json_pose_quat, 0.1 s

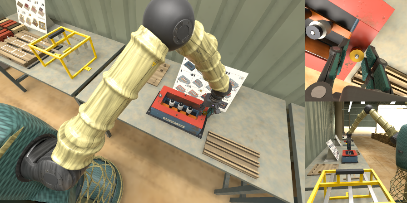R 536 -761 130, 0 0 -100, -3 -100 0, 38. Base. Camera 28 -498 863, 57 8 -82, 21 -98 5
{"arm": {"position": [0.536, -0.761, 0.130], "rotation": [0.001, 1.000, -0.014, 0.000], "gripper": 0.038}, "base": [0.000, 0.000, 0.000]}

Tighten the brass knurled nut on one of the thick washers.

{"arm": {"position": [0.535, -0.761, 0.130], "rotation": [0.001, 0.977, 0.212, 0.000]}}
